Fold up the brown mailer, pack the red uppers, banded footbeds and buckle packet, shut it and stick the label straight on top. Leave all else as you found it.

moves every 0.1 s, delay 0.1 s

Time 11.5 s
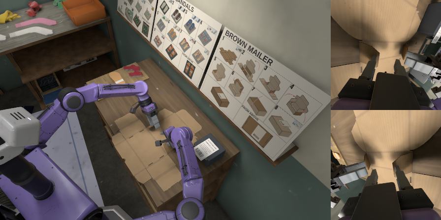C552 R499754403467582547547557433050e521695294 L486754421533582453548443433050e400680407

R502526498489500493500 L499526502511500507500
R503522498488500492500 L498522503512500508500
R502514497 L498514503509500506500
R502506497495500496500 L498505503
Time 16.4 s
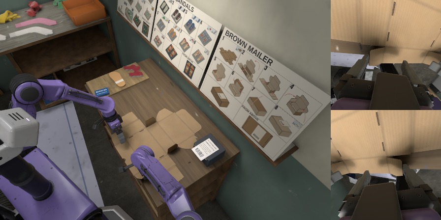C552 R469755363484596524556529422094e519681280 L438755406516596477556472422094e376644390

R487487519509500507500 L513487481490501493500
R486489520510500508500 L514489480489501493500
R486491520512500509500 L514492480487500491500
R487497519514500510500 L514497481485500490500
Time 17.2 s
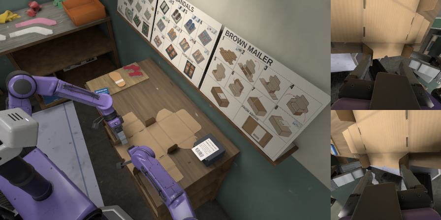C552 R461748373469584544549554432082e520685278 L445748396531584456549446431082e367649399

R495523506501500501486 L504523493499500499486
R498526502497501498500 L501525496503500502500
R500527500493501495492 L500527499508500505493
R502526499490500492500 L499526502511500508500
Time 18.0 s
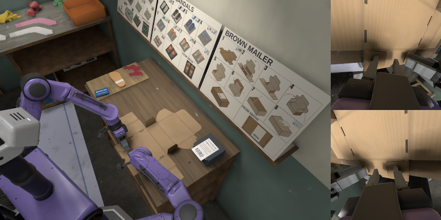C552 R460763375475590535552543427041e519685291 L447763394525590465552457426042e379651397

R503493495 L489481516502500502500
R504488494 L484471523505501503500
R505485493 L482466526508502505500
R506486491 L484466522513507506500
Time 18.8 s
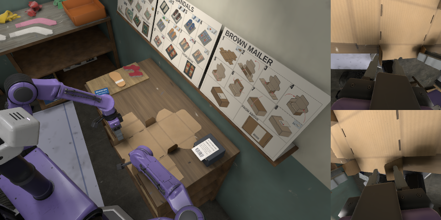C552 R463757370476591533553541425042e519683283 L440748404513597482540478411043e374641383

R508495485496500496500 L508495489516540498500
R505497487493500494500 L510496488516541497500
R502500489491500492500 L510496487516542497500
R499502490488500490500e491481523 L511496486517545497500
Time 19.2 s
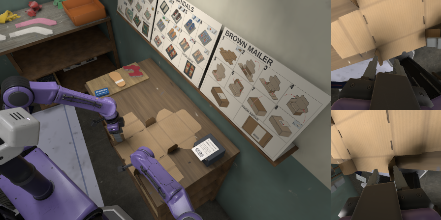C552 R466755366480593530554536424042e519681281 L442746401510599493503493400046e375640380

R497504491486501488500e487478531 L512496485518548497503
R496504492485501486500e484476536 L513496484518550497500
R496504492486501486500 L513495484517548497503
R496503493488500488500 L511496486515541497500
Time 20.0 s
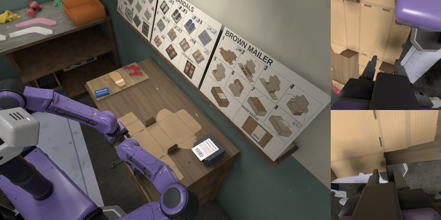C552 R464757361504600504558501419042e510669298 L449743392520597515422525443050e373638374

hold
L500500500
hold
hold
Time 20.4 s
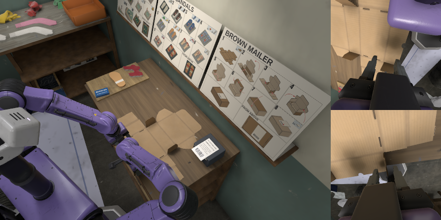C552 R464757361505600503558500419042e509668299 L449743392520597515421525445050e373638375

R500500499
R499507499 L499501499501499498500
R499518499 L497503498503499495500
R499527499500499500491e504513511 L494505497505499492500
R499529499 L492506495506499491500e496493476
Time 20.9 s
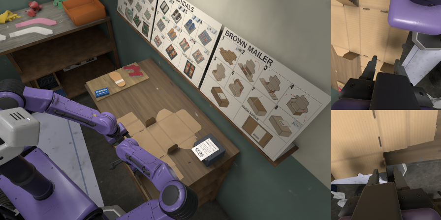C552 R464759361505600503558500419042e509669300 L449744392522596516421527444050e373637373

R500522499500500501497 L493505495505499492500e496495480
R500513500 L496503496503499495500e497497488
R500506500501500500470
hold
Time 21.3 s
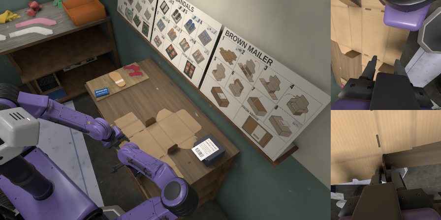C552 R464767360504600503558500419030e511673303 L447745390530593522425537445050e372635367

hold
hold
R500499500497500504500
R500495501492500511500
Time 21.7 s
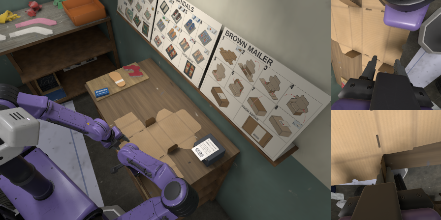C552 R464767361504600504559500419006e511673303 L447745390531593522425538445050e372635366

R501491501487500517500
R502489501485500522500e511521495
R503489502484500523500e511522497
R503490502483500524500e509523502
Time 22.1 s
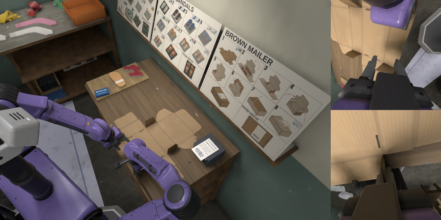C552 R464765361490599493559500419006e513676301 L447745390531593522425538445050e372635366

R503490503483500523500e505521508
R504490503483500524500e503521511
R505491504483500524500e501520514
R506491504483500524500e500521516
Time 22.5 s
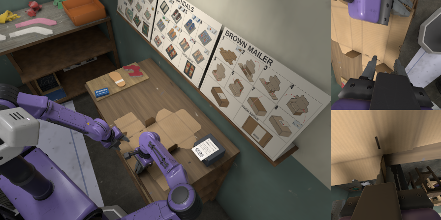C552 R466761362466591475559500419006e515683302 L447745390531593522425538445050e372635366

R506492505483500523500e498522519
R506493505483500523500
R507494506483500523500 L502508502501500499500
R508494506483500523500 L506520505502500497500
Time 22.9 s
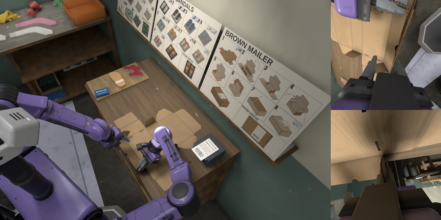C552 R468758363444573460559500419006e515690308 L447745390531593522425538445050e372635366

R507496505486500519500 L509533507503500496497
R504498503491500513500 L512540509504500494500
L510535507504500495500
L506523504
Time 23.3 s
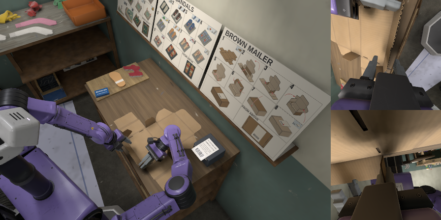C552 R470756365430552450558500419006e513696315 L449754392534591525427542446047e381638362

L502510502502500498460
L500503501501500499460
L500501501500500499483
L500500500
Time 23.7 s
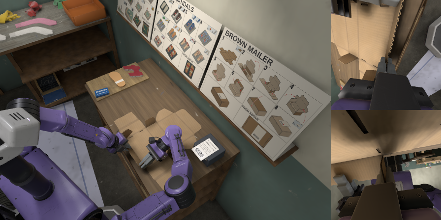C552 R470756365430550450558500419006e512696315 L451760393537589527428546447007e389641356

R500501500500499500529 L500500500500500500500
hold
hold
L500500500
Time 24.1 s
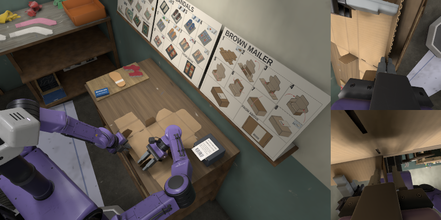C552 R470756365430551449559500419035e512696315 L451760393537589527428546448007e389641355

R507497505502500496500 L502500500496500504500
R522493515508501488500 L504499502492500511500
R536489526513501481500e497481499 L506498504487500517500
R545489533516500478503e496482501 L506499506484500521500e489517590
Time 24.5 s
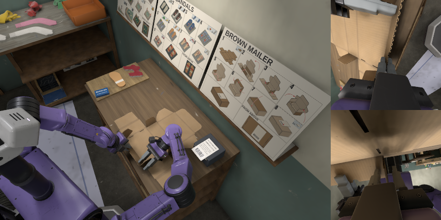C552 R472756366432554451559500419035e512695315 L451759393534591525427542446007e388641360

R550494537516500477504e494488506 L505499507483500522500e496525578
R555501540516500478500e491494511 L505500506483500522500e504530562
R559507542516500478500e489500516 L505500505485500520500e509529544
R560510543515500479500e487506520 L504500503487500517500e513526530
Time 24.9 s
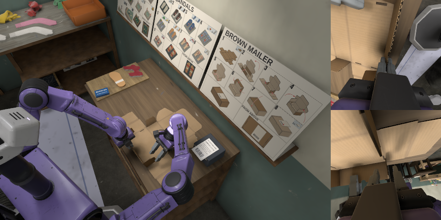C552 R490754379450579465558500419039e509690318 L454759395508599507420511441007e387649389

R555510539513500482500 L503500502490501512500
R545509533511500485500
R532507523508500489500 L501501500497500503500
R518504513
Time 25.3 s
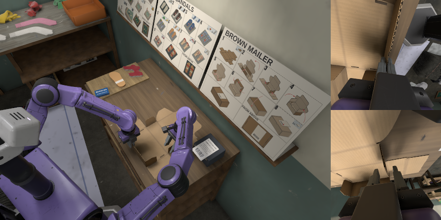C552 R505757390465590475558500419039e506692323 L454758396495600497419495441007e389654394

R508502506
hold
hold
hold
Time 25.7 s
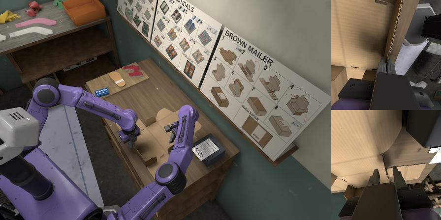C552 R510757394470593479558500419039e505693325 L455758396495600497419494441007e390654394

hold
R502506502499499501500
R505512504498499502497
R506517506497499504500
R507517507497499504500
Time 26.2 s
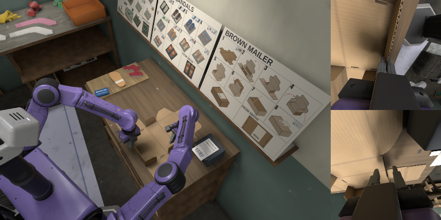C552 R510759394470593478559500419036e503695327 L455758396495600497420494441007e390654394

R505513505
R502507503499500501464
hold
hold
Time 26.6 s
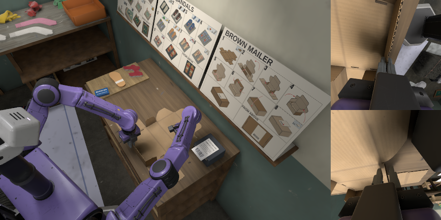C552 R512763396466591475559500420007e498702333 L455758396495600497420494441007e390654394

hold
R500500500500500499500
R499497500504500494500
R498494499509500487500
R497490497514500481500e532455456
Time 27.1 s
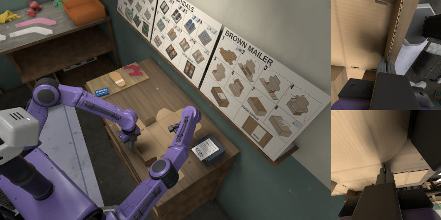C552 R512763396468592476559500419006e499701332 L455758396495600497420494441007e390654394

R495488495517500478500
R493487494519499476500
R491487494520499475500
R489488494520499474500e507463463
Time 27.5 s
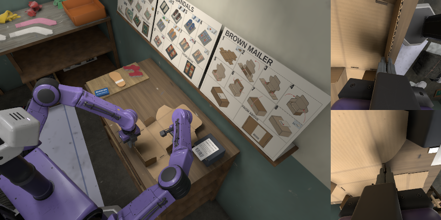C552 R511760395491599492559499419006e508686318 L455758396495600496419493442007e390654394

R487488493520499474500
R486490493520499473500
R486491492520499474500e490467483
R485493491520500474500e486470491
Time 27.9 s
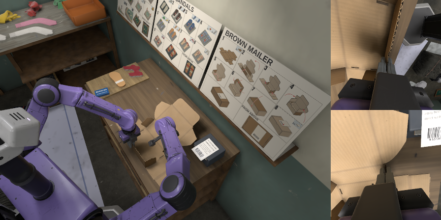C552 R509756393522597515559499419006e509674307 L454758396494600496419493442007e389654394

R485495490519500474500e483474499
R485498490519500475500e480478507
R486500491518500476500e479484516
R487503491517500477500e478490523
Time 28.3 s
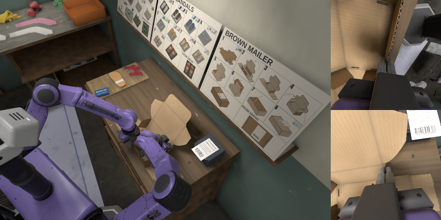C552 R504753390552577537559499419006e502663306 L454758396495600496419493442007e389654394

R488504492516500478500e477496530
R489506493515500480500e477501533
R491507495514500482500e482509533
R491508497511499485500e508530523
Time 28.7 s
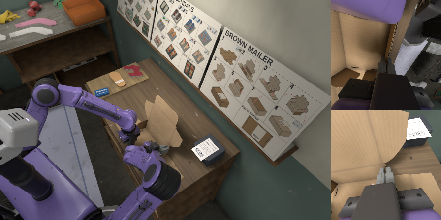C552 R500753387567557549559500419006e497661313 L454758395495600496419494442007e390654394

R495507498509500488500e532550509 L501501501500500500513
R499506499506500492500e536548500
Re524532497
hold
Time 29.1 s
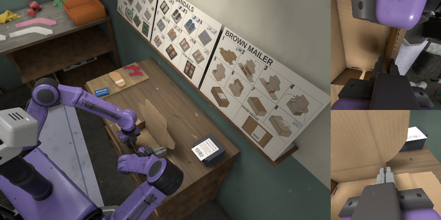C552 R497754385573541555560500420006e504674316 L454759396495600496419494442020e389654394

hold
hold
L501497501
L501483501500499500500
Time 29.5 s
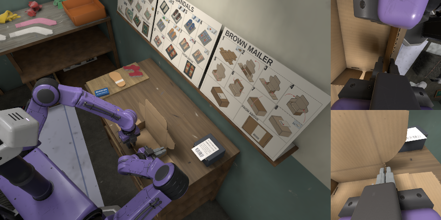C552 R497754385573540555560500420006e505675316 L454759395495600496419494442020e390654394

L500466503500497500503
L498458508499492501500
L495461514498486501500
L491472523496477501500
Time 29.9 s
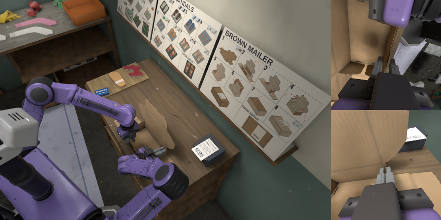C552 R497754385573540555560500420006e505675316 L454747397495600495424493436023e385650393

L488483531495468501496
L486491537494462501500
L486494540494458501497
L485496542494457501500
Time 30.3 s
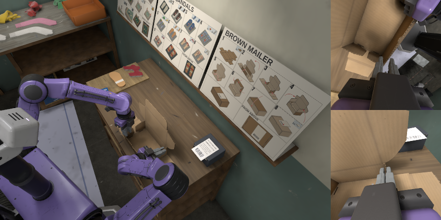C552 R497754385573540555560500420006e505675316 L450742406497599489448489415016e380649394

L485496542494457501496
L485497542494457501500
L485496543494457501497
L485497543494457501500
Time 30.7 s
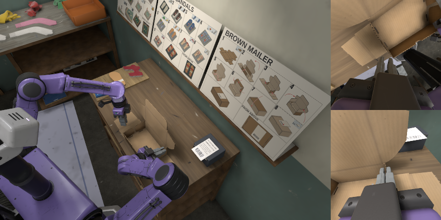C552 R497754385573540555560500420006e505675316 L445741419504598482494482402008e376649396

L485497544493457501500
L485504547490459500500
L485512552487463497492
L485526556482473493500
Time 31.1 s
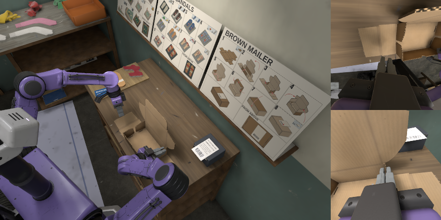C552 R497754385573540555560500420006e505675316 L440740434513596477540474412000e373650400

L486536557479484489500
L487540551480492488500
L490535541484497489500
L493524526490499492500
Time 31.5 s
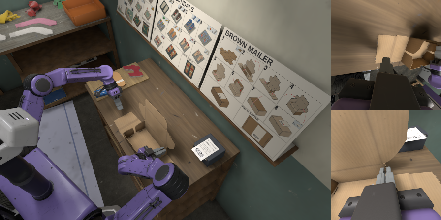C552 R497754385573540555560500420006e505674316 L435752453530586459551449431000e368670418

hold
L500505505
L501501502
hold
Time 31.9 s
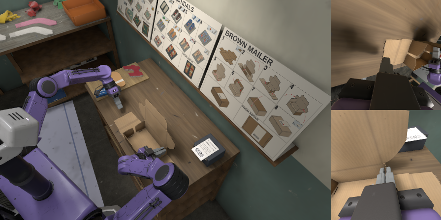C552 R497754385573540555560500420006e505675316 L434755456533583455549444433000e368675421

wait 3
L501502501
hold
hold
L502501501
hold
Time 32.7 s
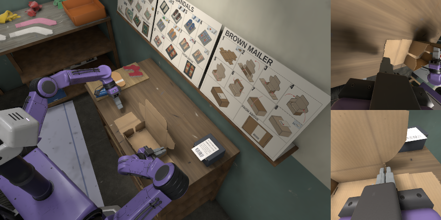C552 R497754385573540555560500420006e505675316 L434755456533583455549444433000e368676421

hold
hold
R504505499506501503500e518523489 L501505500497500499500
R506505496511501507500e533542474 L501510499495500497500
R508506494515501509500e540553464 L501515498493501496500
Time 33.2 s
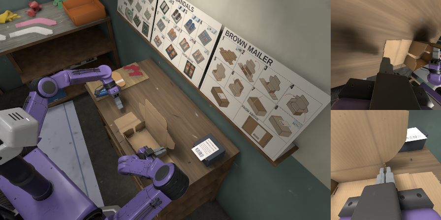C552 R497754385573540555560501420006e505675315 L434756456534583455549444433000e368676421

R509506493516500509500e533549463 L503514496493501495500
R508506494e520535475 L507510489
R506506497506501502500e509521489 L512505482497500498500
R503505500499501497500e502513501 L516497479
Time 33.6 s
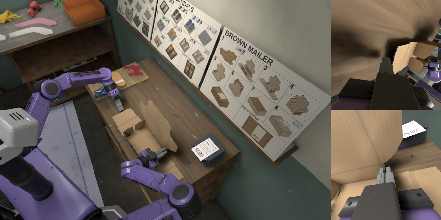C552 R499754383568539562559521422006e517689303 L435760454537577449545437437000e368681423

R502505503495501494500e499512508 L516492479
R500505505491501492500e498514512 L516487480501500501500
R499505506489501490500e496512516 L516485480502500502500
R499505506489501490500 L516485480502500502500
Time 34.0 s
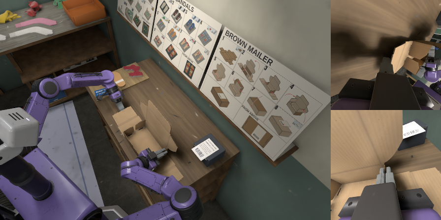C552 R499754384570539560559516421006e517692303 L439758448537577448545436438000e369677421

R500505505490501491500 L515487481
R501505504493501493500 L511492486
L507497492500500500540
R502505502 L504500496500500500540
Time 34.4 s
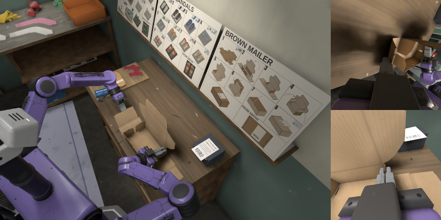C552 R498754385573540556560502420006e516693308 L444753442536579450546438436000e370672418

L504502497500500500540
L502502499500500500524
hold
hold
